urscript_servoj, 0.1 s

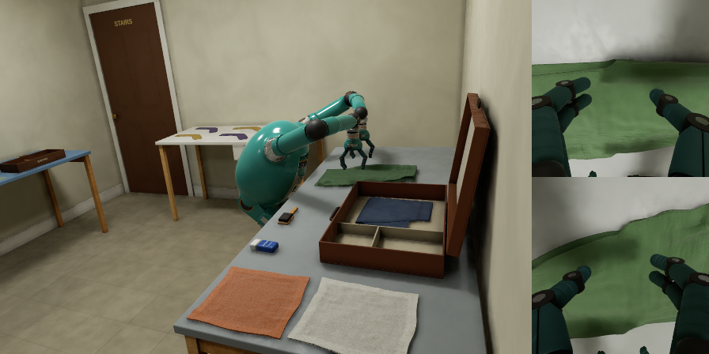R joints 141 65 -90 113 -68 85 75, 452 -110 892, -1 -1 -100, -100 -1 1, 72, tips 0 -45 146, 12 44 147, -12 44 146. L joints 145 63 -95 112 -66 81 75, 456 98 889, 0 0 -100, 100 -1 0, 72, tips 0 45 145, 12 -44 146, -12 -44 147. Torso joints 311. Base. Camera 838 -1994 1506, -40 86 -31, 92 39 -10
servoj([2.4598, 1.1392, -1.5643, 1.9792, -1.1816, 1.4871, 1.3131]) # right
rq_move(109) # right
set_thumb([0.000, -0.045, 0.146]) # right
set_index([0.012, 0.044, 0.147]) # right
set_middle([-0.012, 0.044, 0.146]) # right
servoj([2.5310, 1.1053, -1.6618, 1.9579, -1.1522, 1.4144, 1.3034]) # left
rq_move(109) # left
set_thumb([0.000, 0.045, 0.145]) # left
set_index([0.012, -0.044, 0.146]) # left
set_middle([-0.012, -0.044, 0.147]) # left
set_torso([0.311])
set_base([0.000, 0.000, 0.0000])

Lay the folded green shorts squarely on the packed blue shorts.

servoj([2.4131, 1.1357, -1.5808, 1.9938, -1.2350, 1.4436, 1.3224]) # right
set_thumb([0.000, -0.046, 0.146]) # right
servoj([2.4865, 1.0788, -1.6776, 1.9567, -1.2002, 1.3716, 1.3167]) # left
rq_move(108) # left
set_thumb([0.000, 0.046, 0.145]) # left
set_middle([-0.012, -0.044, 0.146]) # left
set_base([0.000, 0.000, -0.0002])
